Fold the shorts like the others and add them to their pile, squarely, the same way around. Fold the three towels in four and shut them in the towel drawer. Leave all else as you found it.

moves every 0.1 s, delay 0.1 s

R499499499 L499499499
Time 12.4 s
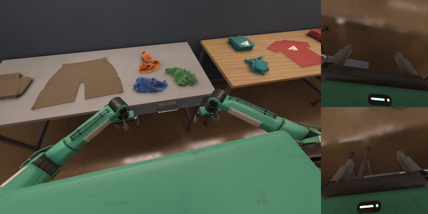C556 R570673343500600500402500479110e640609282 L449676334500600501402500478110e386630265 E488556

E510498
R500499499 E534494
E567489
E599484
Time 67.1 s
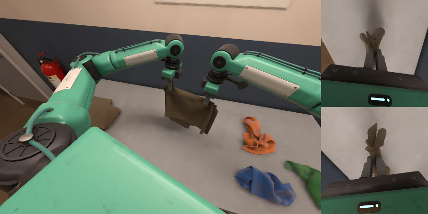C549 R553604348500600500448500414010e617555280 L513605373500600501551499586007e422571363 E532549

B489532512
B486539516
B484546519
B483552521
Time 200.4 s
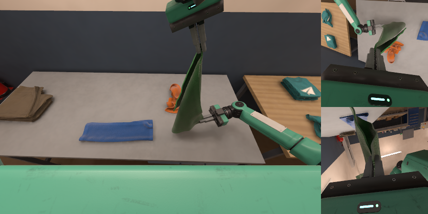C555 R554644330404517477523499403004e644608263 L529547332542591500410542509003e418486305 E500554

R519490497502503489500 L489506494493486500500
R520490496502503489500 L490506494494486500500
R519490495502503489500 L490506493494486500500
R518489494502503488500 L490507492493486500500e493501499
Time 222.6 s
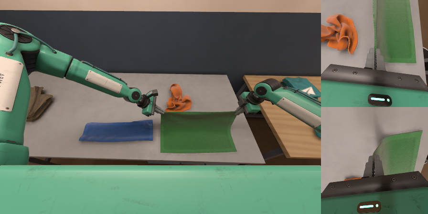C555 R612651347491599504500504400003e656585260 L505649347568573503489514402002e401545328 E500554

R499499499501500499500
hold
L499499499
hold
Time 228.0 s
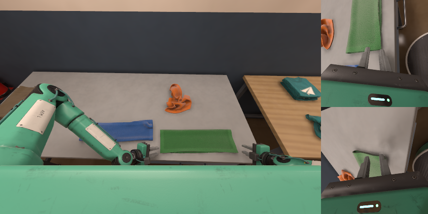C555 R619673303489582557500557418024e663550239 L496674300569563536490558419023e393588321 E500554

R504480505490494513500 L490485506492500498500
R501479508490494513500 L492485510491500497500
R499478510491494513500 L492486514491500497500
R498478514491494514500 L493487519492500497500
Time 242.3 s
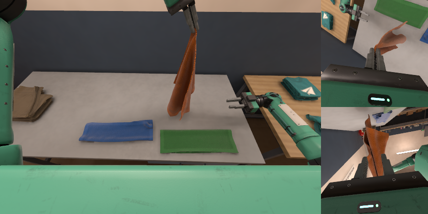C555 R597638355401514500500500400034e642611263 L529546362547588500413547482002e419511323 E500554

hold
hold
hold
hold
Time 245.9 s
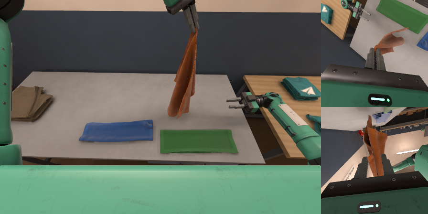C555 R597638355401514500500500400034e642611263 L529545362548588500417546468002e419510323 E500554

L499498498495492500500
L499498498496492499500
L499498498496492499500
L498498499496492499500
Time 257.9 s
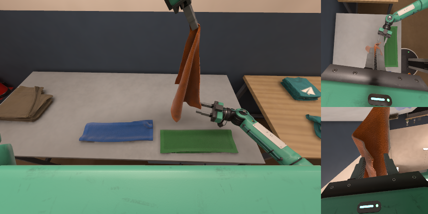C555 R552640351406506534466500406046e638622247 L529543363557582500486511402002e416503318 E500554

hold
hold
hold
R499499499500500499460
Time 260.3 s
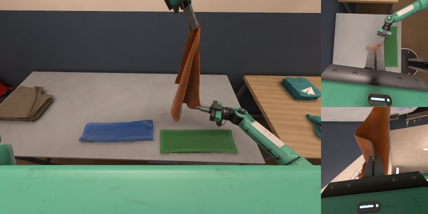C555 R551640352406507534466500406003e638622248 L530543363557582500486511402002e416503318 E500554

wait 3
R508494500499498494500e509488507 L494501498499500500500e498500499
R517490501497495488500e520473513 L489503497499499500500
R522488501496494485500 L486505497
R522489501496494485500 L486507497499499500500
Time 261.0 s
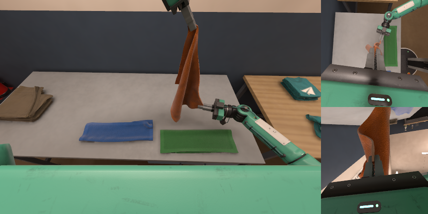C555 R555638352406515531469501405003e642616250 L528544362557582500486510401002e414503317 E500554

R522487501496493486500 L487508496498499500500
R522487501496493486500 L487509497
R522486501497494485500 L487511497499499500500
R522486501497494485500 L486512497499498500500
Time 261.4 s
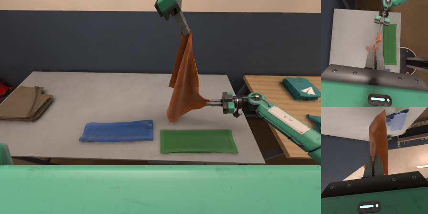C555 R565633353409536521478501402003e650601256 L522548361557582499487508401002e409504317 E500554

R522485501497494485500 L486513496499498500500
R523484502498494485500 L485515497
R524483502499494485500 L485518497498499500500
R524483503499494485500 L486520497498498500500e489508500
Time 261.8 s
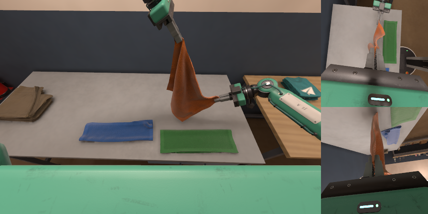C555 R575628354418556512486501401003e653591261 L517554361557582500489507401002e403507316 E500554

R523483502499494485500 L486522498e490508500
R522481502499494485500 L486523497499499500500e490510501
R521481501498495485500 L486524497499498500500e490511501
R519481501498495485500 L487524497e491511502
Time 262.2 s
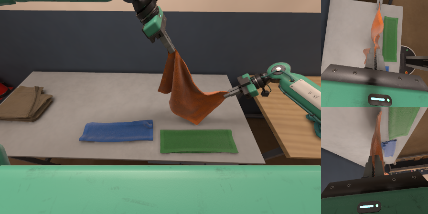C555 R586620356432573505495501400003e654585265 L511564360557582499491505401002e398510316 E500554

R518481501499496485500 L488524497499499499500e491511502
R517480501500498484500 L489525496499499500500e492511502
R515480500500500484500 L489527495499499500500e493512502
R514479500500500484500 L489527496
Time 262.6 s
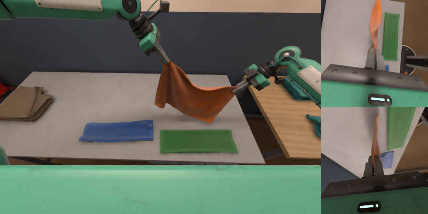C555 R595612356453588500500500400003e654579271 L506577359557582499493504400002e393516316 E500554

R514479501500499484500 L489528496499499500500
R513479501500499483500 L490529496499498500500
R511478500500500484500 L491530495
R509479499500500485500 L492528495
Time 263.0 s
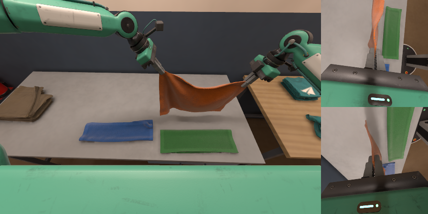C555 R601603357475597500500500400003e652576276 L503589358557582499495503400002e390521317 E500554

R506486499500500490500 L494517496500499500500
hold
hold
R499499498500499500500
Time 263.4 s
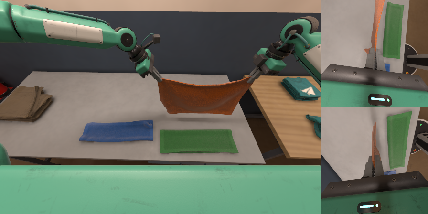C555 R604598357486599500499500400003e652574279 L501595357558582500496503400002e390523317 E500554

R499499499
hold
hold
hold
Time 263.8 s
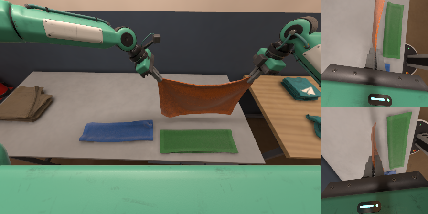C555 R604599357486599500500500400003e652574279 L501595357557582500496503400002e390523317 E500554

hold
hold
hold
hold
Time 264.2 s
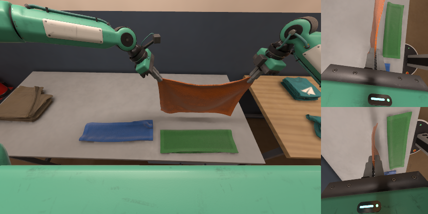C555 R604599357486599500500500400003e652574279 L501595357557582500496503400002e390523317 E500554

hold
hold
hold
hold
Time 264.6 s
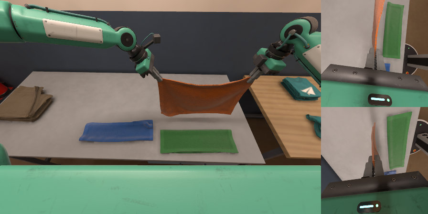C555 R604599357486599500500500400003e652574279 L501595357557582500496503400002e390523317 E500554

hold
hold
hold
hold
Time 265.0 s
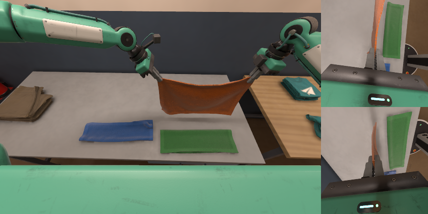C555 R604599357486599500500500400003e652574279 L501595357557582500496503400002e390523317 E500554

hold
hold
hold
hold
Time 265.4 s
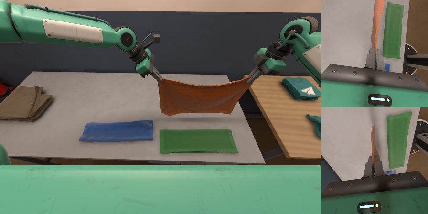C555 R604599357486599500500500400003e652574279 L501595357557582500496503400002e390523317 E500554

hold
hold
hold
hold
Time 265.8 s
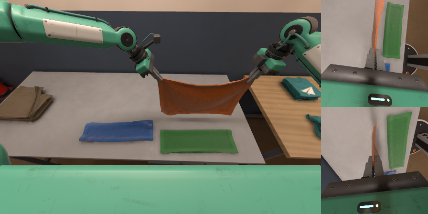C555 R604599357486599500500500400003e652574279 L501595357557582500496503400002e390523317 E500554

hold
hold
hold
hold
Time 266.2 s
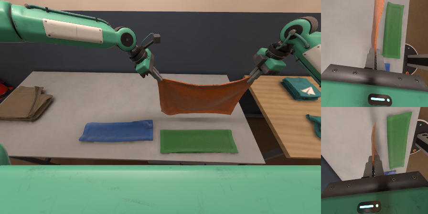C555 R604599357486599500500500400003e652574279 L501595357557582500496503400002e390523317 E500554

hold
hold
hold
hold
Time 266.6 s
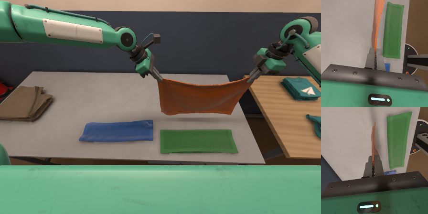C555 R604599357486599500500500400003e652574279 L501595357557582500496503400002e390523317 E500554

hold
R501506493 L498505494500500499500
R503512488 L498511489500501498500
R504515487 L498514486501501497500e498507501
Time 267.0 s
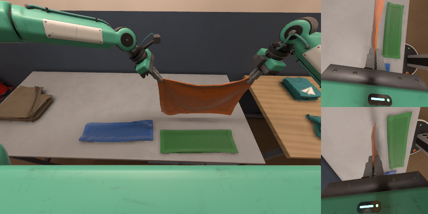C555 R604600356486599500500500400003e652575278 L501596357558582500495503400002e389524317 E500554

R503515488 L499514488501501497500
R503516489 L499514490501501498500
R502516491 L498516491501501498500
R500518492 L498517492
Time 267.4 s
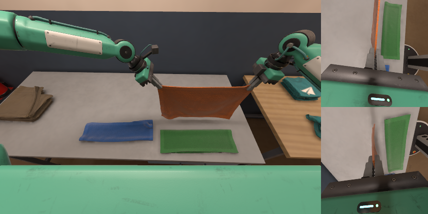C555 R606607352486599500500500400003e655575272 L501603352561579500494504400002e388526317 E500554

R499518493 L499518493
R499517495 L499517495
R500517497 L498517497
R500515503501500500500 L498516502501500500500
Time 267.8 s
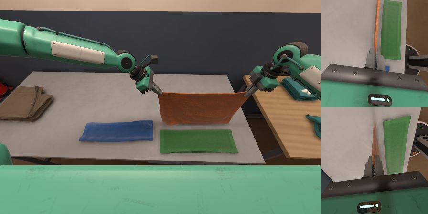C555 R606615350486599500500500400003e656575268 L501611350562579500493505400002e388530319 E500554

R499514508502500500500 L498514508503500500500
R499513513503500500500 L498513513503500500500
R499512516503499500500 L499512516502500500500
R499511517503499500500 L499512517502500500500
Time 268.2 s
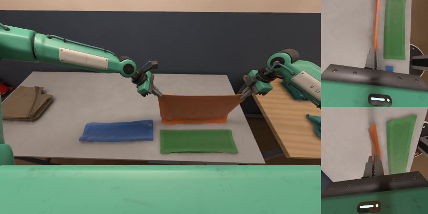C555 R606623354486599503500503400003e654579270 L501618354562579502493508401002e389536321 E500554

R499511516503500499500 L499511517503500500500e506511506
R499511515 L499511516e505510505
R500510515502500500500 L499511515502499500500
R500510516502500500500 L498511515502499500500
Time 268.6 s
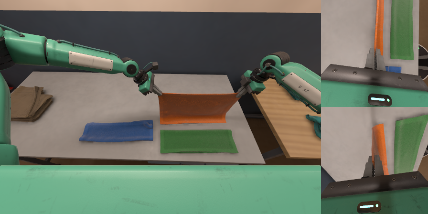C555 R606627360486599505500505400003e653582273 L501623361562579503492510401002e391539323 E500554

R499509515502500500500 L498510515
R498510515502500499500 L499510515502500500500
R499510516502500499500 L499510515
R499510516502500500500 L499510515502500500500
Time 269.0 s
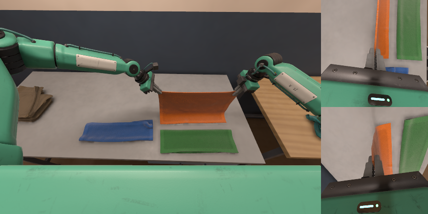C555 R606632368486599507500507400003e650585277 L501628368562579505493512401002e393544325 E500554

R500509515503500500500 L499510515502500499500
R500510515 L499511515502500499500
R499510514502500499500 L498510515502499500500
R499510515 L498511515502499500500
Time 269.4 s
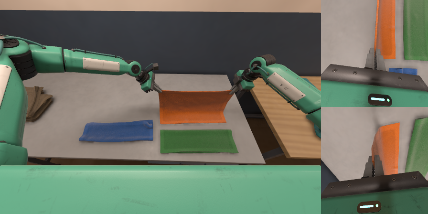C555 R606638376485598510500510400003e645589283 L501633376562578507493515401002e395552326 E500554

R500510515502500500500 L499511514502500500500
R499511514502500500500 L499512514502500500500e509512505
R499512514502500499500 L499511514
R499511514 L499511514502500500500
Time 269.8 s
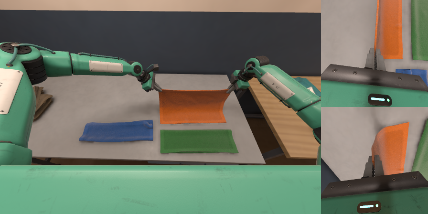C555 R606642381485598512500512401003e643591286 L501638381562578509493517402002e398556327 E500554

R499511514502500500500 L499511514
R499511514 L499512514
R500512514 L499511514
R500511514 L499511513
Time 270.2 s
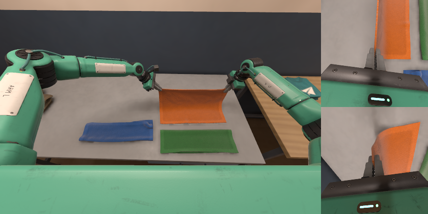C555 R606648388485598513500513401003e639593290 L501644388562578510492518402002e401562329 E500554

R499510512 L499511512
R499505507 L499506508
R499501502
hold
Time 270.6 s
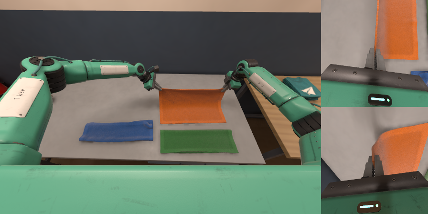C555 R606653393485598513500513401003e634595294 L501648393562578509493518402002e404568329 E500554

hold
hold
hold
hold
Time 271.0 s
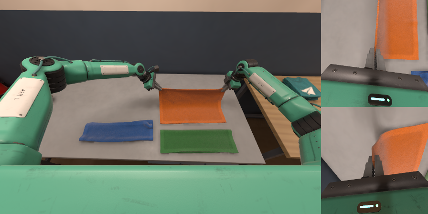C555 R606653393486598514500514401003e634595294 L501648393562578510493518402002e404568329 E500554

hold
L499499498
R499499495501500499500 L499500494502500500500
R500500489503500499500 L499502487504500500500
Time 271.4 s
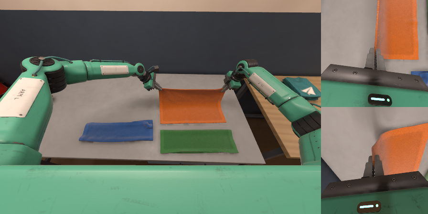C555 R606653393486598514500514401003e634595294 L501648393562578510493518402002e404568329 E500554

R500502484505499500500 L498504482505499500500
R500502483505499500500 L499505480505499500500
R500503484505500500500 L500505480505500500500e498491500
R500505484505500500500 L499506481505500500500e500490501
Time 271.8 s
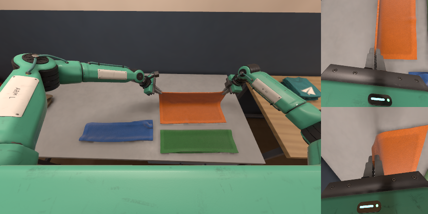C555 R606654387486597520500521402003e640596286 L501651385562577516493526404002e401563329 E500554

R500506484505500500500 L499507482505500500500e501490501
R500505484505500500500 L499508482505500500500e506487503
R500505485505500500500 L500508482505500500500
R500508484505500500500 L500509482505500500500
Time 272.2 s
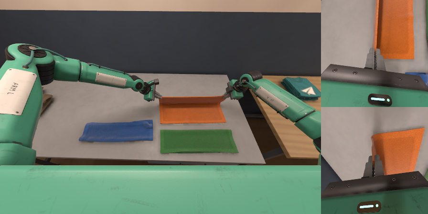C555 R607657381486595526500527404003e644595279 L502654379562576521493532405002e402558329 E500554

R500508486505500500500 L500508483505500500500
R501507487505500500500 L499508485504500501500e544466509
R501507488505500500500 L499507487504500501500e526486505
R500508487505500500500 L499510486505500501500e504507502
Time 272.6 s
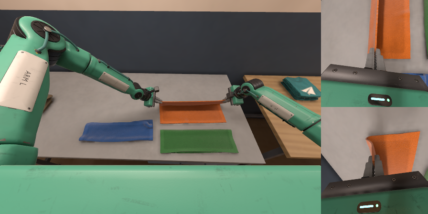C555 R607661376486593533500533406003e648595272 L502658372562574526493538408002e416543333 E500554

R498509486505500500500 L498512484505500500500e497514501
R499509485506500500500 L498512484505500500500e497516501
R501510485506500500500 L499511484505500500500e498515501
R502510485505500500500 L500511484505500500500e499514501
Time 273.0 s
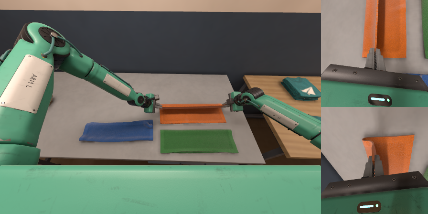C555 R607665370486590540500541409003e651594265 L502663366562572531493544411002e417547333 E500554

R501510486505500499500 L500512484504500500500e500515501
R500509486505500499500 L500511485504500500500e501514501
R499510486505500500500 L499512484504500500500e501516501
R499510486505500500500 L499512484504500500500e499518501
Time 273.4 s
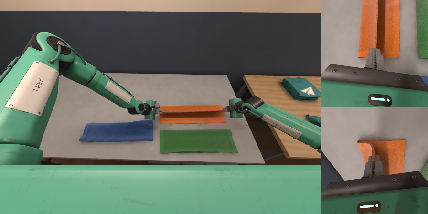C555 R607672364486587547501548412003e653593258 L503671359561570536493550414002e417555334 E500554

R500510486505500500500 L499512484504500500500e500518500
R500511487505500500500 L500513484504500500500e500519499
R500510488505500500500 L500512485504500500500
R500510487505500500500 L499513485504500500500
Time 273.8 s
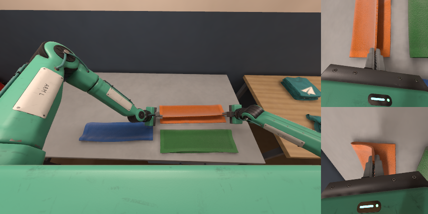C555 R608677359486583553501554416003e654593254 L503676353561568540493555417002e417562334 E500554

R499511487505500500500 L499514486504500500500
R500505492 L500507491
L499502496
R499499499
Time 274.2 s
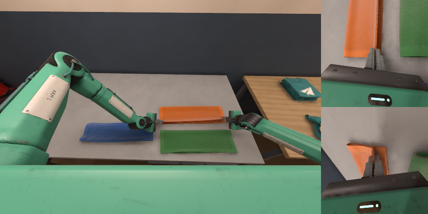C555 R608680355486581557501557418003e655593251 L503680350561567542493558419002e417567334 E500554

R499499499
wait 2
R499498499501501500521 L499499499501500500521e494506498
Le494506498
R499499499
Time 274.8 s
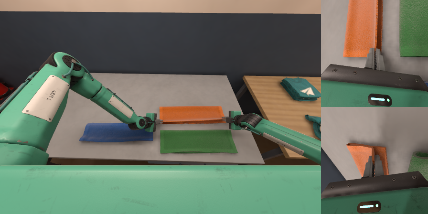C555 R608680355486581557500557418009e655594250 L503680350561567542493558419005e416568333 E500554

L500498499500500499500
hold
hold
hold
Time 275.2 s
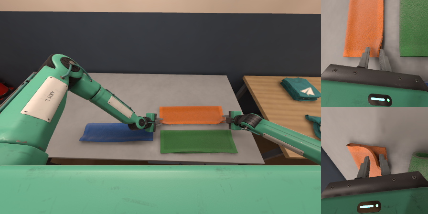C555 R608680355486581557500558418024e655594250 L503680349562566542493558419023e415568333 E500554

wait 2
B498499500
B496498500
B495497500
B494497500
B492496500
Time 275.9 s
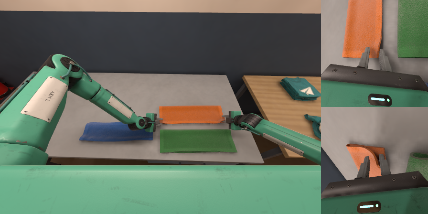C555 R608680355486581557500558418024e655594250 L503680349562566542493558419023e415568333 E500554

B491496500
R499498499 B491496500
B492496500
B492496500
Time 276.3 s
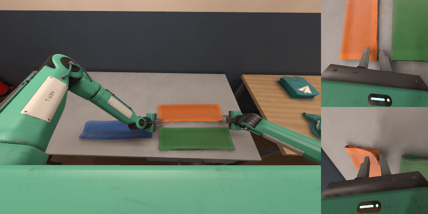C555 R608680355486581557500558418024e655594250 L503680349562566542493558419023e415568333 E500554

B493496500
B494497500
hold
B498499499
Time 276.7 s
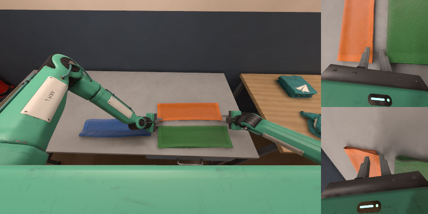C555 R608680355486581557500558418024e654594251 L503680350562566542493558419023e415568333 E500554

hold
hold
hold
B499499500
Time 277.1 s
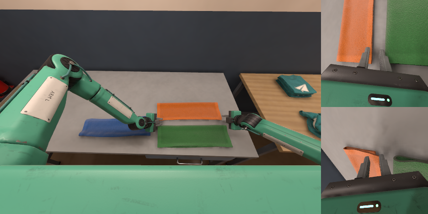C555 R608680355486581557500558418024e655594250 L503680350562566542493558419023e415568333 E500554

hold
B498499500
B498499500
B497499500
